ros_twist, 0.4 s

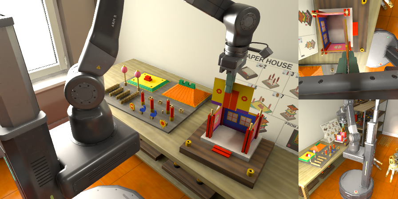R 408 -311 276, 0 1 -100, -99 -14 0, 3. Base. Camera -261 -605 651, 61 61 -52, 70 -72 -2

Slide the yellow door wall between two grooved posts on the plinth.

twist: {linear: {x: -0.001, y: -0.026, z: -0.033}, angular: {x: 0.00, y: 0.00, z: -0.07}}
gripper: {position: 0.000}
cmd_vel: {linear: {x: 0.000, y: 0.000}, angular: {z: 0.000}}
